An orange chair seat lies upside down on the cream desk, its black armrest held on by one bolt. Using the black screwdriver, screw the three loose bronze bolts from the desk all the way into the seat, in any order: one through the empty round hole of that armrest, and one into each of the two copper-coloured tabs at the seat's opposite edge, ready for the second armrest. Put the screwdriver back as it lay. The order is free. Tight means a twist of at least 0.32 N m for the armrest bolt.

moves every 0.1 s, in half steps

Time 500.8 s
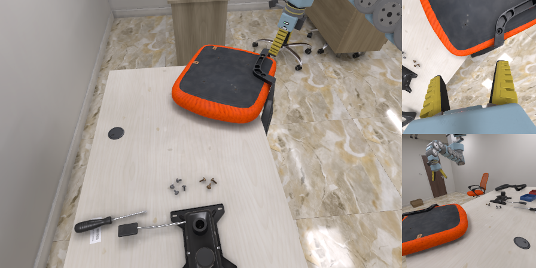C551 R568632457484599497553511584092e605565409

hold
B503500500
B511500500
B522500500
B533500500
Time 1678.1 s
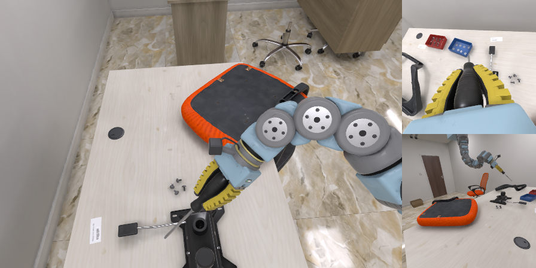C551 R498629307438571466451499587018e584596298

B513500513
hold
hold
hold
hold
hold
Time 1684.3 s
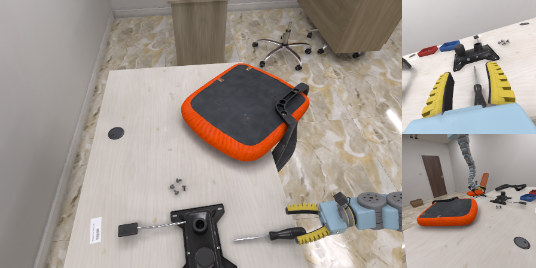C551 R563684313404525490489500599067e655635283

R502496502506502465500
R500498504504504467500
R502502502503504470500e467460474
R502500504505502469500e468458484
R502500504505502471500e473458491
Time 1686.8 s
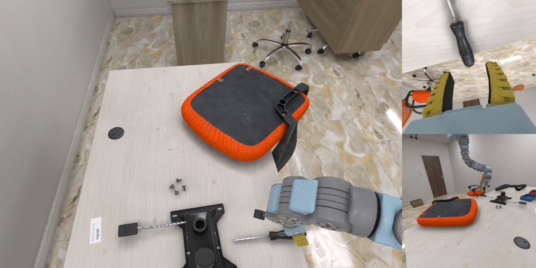C551 R569694314543590505491498600067e589613290

R502514500
hold
hold
R502502500498500500500
hold
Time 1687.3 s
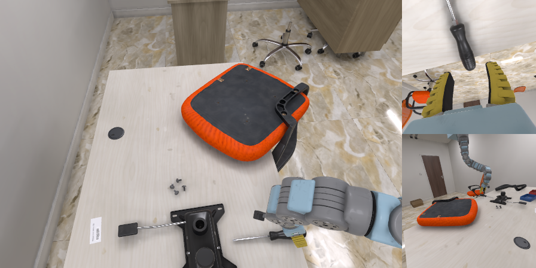C551 R569696314542591504491500600067e589614290

R500512500500500500489
R498538500
R498550502
R496542502
R498532500
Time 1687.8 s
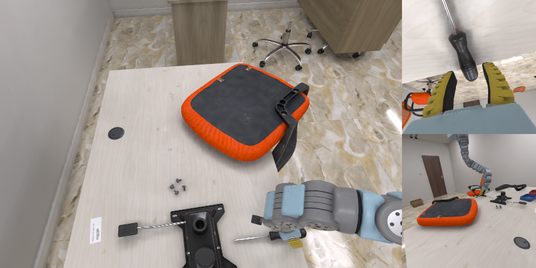C551 R569704314543590504491500600057e588619295

R498528502
R500524498
R498512500498500502500
hold
hold
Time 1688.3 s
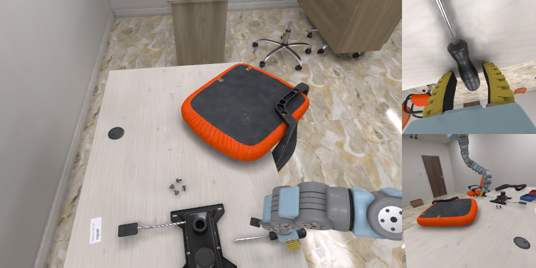C551 R569710314542591504491500600057e588621297

hold
R500500500500500500460
R500500500500500500460
R500500500500500500460
R500500500500500500464
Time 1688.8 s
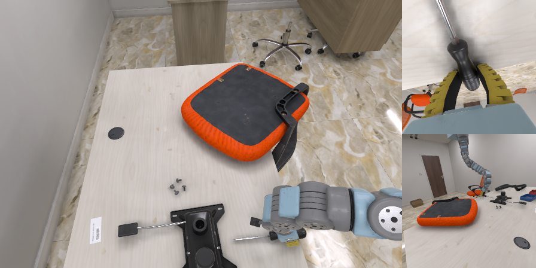C551 R569710314542591504491500600034e588621297

R500498500
R500474500
R500444500
R500426498
R502420500
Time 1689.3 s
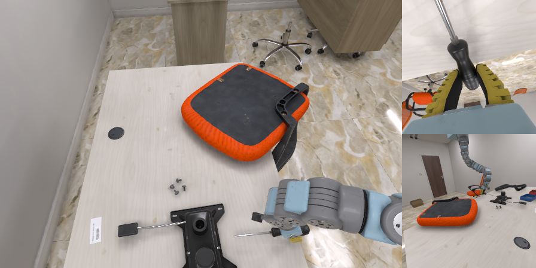C551 R569699315541591503491501600030e589616292

R500420498e497454470
R502422496e493454473
R502430498
R502442500
R502466498
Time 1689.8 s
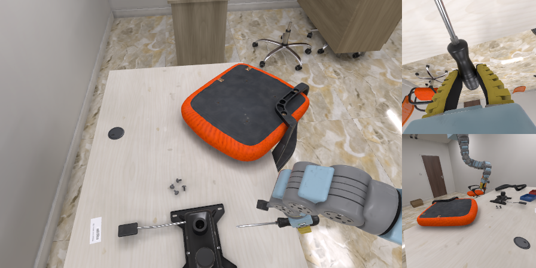C551 R569679315541591503491500600030e590604285

R500488498
hold
hold
R485492506500488500500
R468482516500474500500
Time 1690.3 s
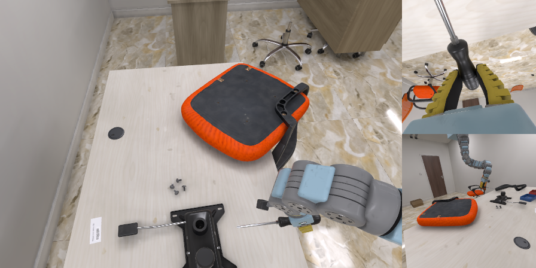C551 R568677315542591505487500599030e588604285

R448474524500462500500
R441470527500452500500
R433466528500446500500
R427464531500444502500
R427464529500442502500e472480501
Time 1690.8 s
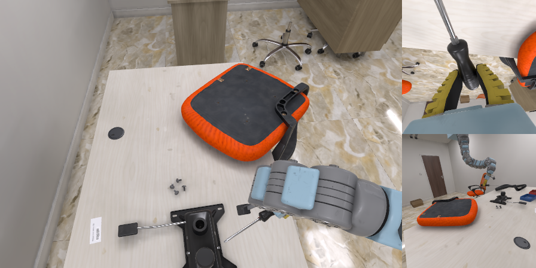C551 R550668323535591523444500583030e580602286

R428462524500440500500
R424462521500440502500
R426462521500442502500
R429462516500442502500
R427462510500440502500
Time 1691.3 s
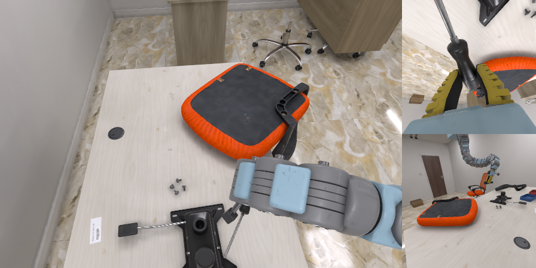C551 R530657329518590539408501540030e573596287

R426464504500440502500
R428464500500442502500
R429464494498442502500
R428464490498440502500
R430462486500440502500
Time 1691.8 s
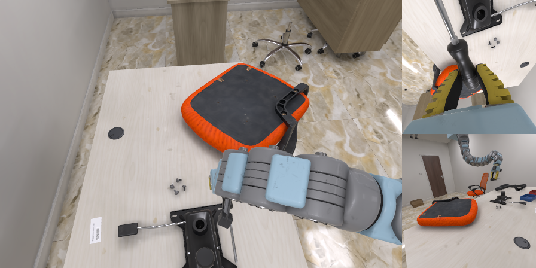C551 R512648329496591542400501490030e569591287

R429462478500440502500
R426462470500440502500
R430462468498442502500
R431462462498442502500
R431462458498440502500
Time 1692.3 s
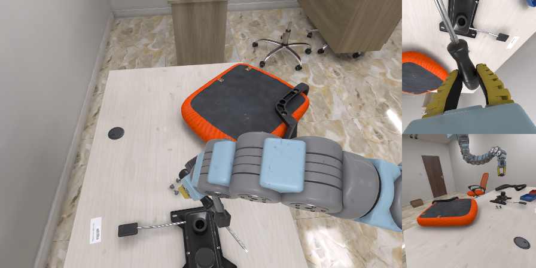C551 R490637321473591532425501434030e564583289

R432464451498440502500
R432462449498440502500
R431460442496440502500e460498517
R432460437496440500500e452498520
R425450428498436502500e444472535
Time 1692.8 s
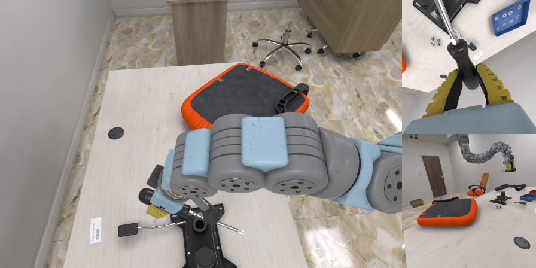C551 R472627306460591512472501404030e554578296

R428456432498440502500e441462543
R444470432498446500500e444462539
R447470438498450500500e442458535
R451470445496454500500e443456533
R456472451496460500500e449450526
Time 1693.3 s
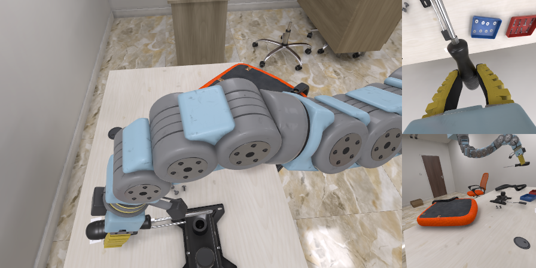C551 R455617288459591491523501403030e537566306

R463476454498464500500e450440520
R471482461498470500500e455442515
R479486474498478500500
R490492487
hold
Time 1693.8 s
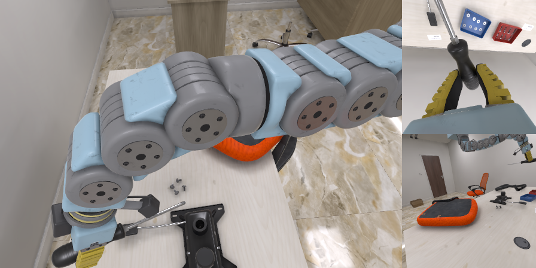C551 R447612280462591481545500411030e527551309

R504504500
hold
hold
hold
R500500502
R500500504
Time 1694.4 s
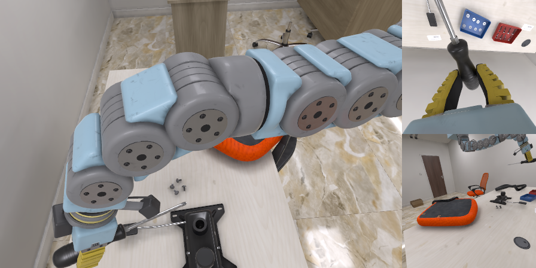C551 R448613280462591481545500411030e527552309

hold
R500500500
hold
hold
B503500497
B514500489
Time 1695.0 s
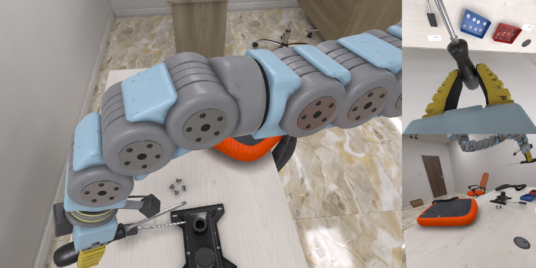C551 R447613280462591481545500411030e526552310

B529500479
B543501470
B552502463
B555503461
B553505462
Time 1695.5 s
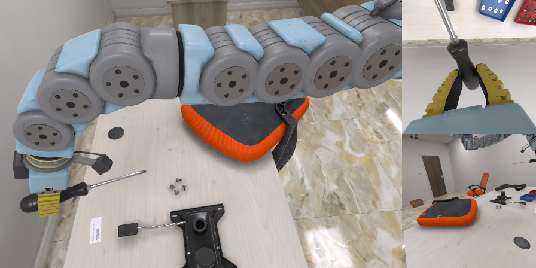C551 R424613302460591485535500406030e502552325

B546506467
B535506474
B521504484
hold
hold
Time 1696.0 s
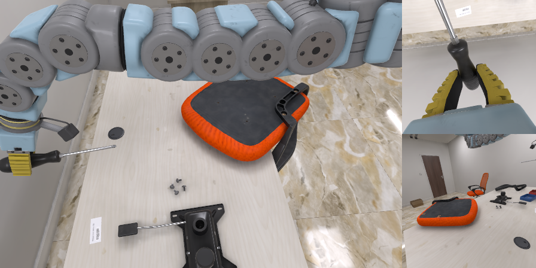C551 R403612323459591489526500403030e486552336

hold
hold
hold
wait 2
R500502500
R500508500e500510500
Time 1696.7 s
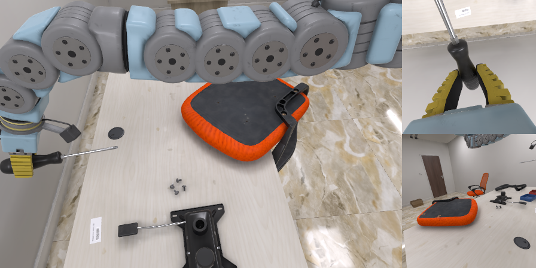C551 R404613322459591489526500403030e487552335

R500516500e500518500
R500526500e500526500
R500532500e500534500
R500540500e500540500
R500546500e500544500
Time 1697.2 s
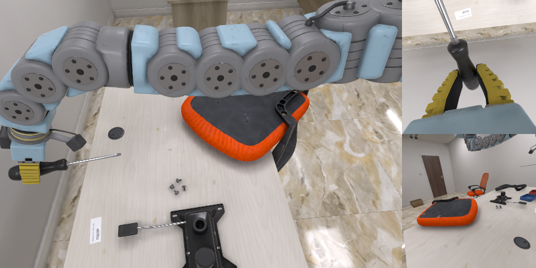C551 R404620322459591489526500403030e487560335

R500550500e500546500
R500546500e500544500
R500542500e500544500
R500540500e500542500
R500538500e500538500
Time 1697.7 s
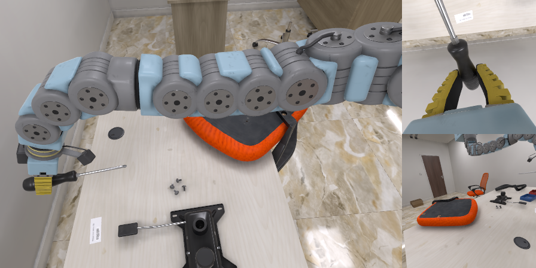C551 R404634322459591489526500403030e487573335

R500538500e500538500
R500534500e500536500
R500532500e500536500
R500536500e500538500
R500536500e500536500
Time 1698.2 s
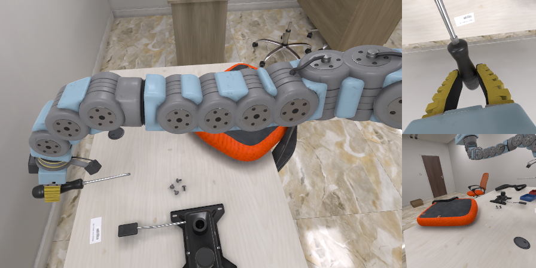C551 R404643322459591489526500403030e487583335

R500538500e500538500
R500538500e500538500
R500534500e500536500
R498536500e500538500
R500542500e500542500
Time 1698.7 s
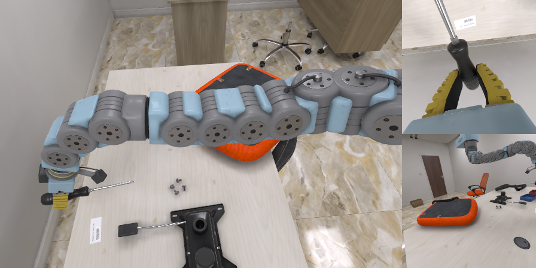C551 R404655322459591489526500403030e487594335

R502540500e500540500
R500530500e500534500
R498532500e500534500
R500538500e500538500
R500536500e500538500
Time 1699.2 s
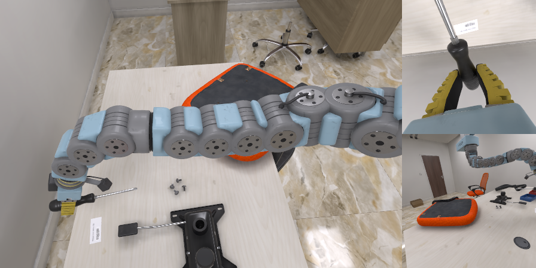C551 R404666322459591489526500403030e487604335

R500536500e500538500
R500538500e500536500
R500536500e500534500
R500534500e500534500
R500528500e500530500
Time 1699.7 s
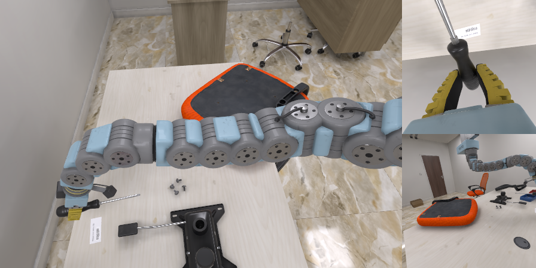C551 R404675322459591489526500403030e487614335

R500526500e500530500
R498530500e500532500
R500532500e500534500
R500524500e500532500
R500516500e500522502
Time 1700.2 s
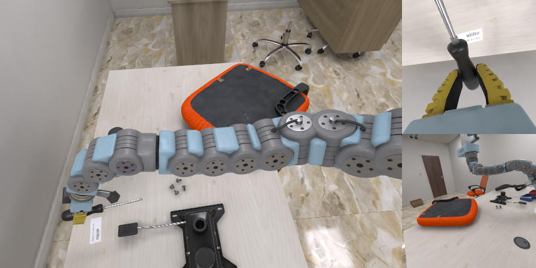C551 R404684322459591489526500403030e487623335

R500510500
hold
hold
hold
R500506500
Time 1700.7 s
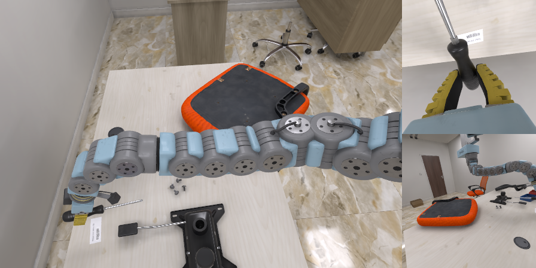C551 R404685322459591489526500403030e487624335

R498532500
R496560500
R494574501
R496578500
R496566498
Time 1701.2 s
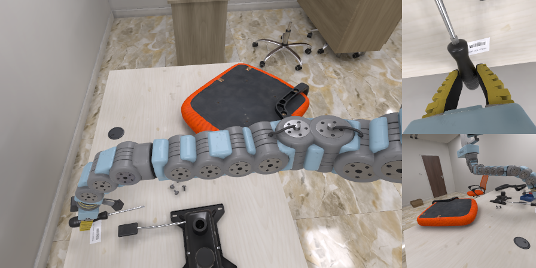C551 R403699323459591489526500404030e484628334

R500554496
R498534498
R498520500
R498508500
R498502500500498500534
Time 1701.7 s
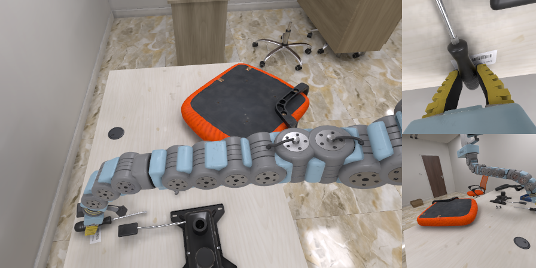C551 R402709323459591489526500403030e483633331

R500502500
hold
hold
hold
hold
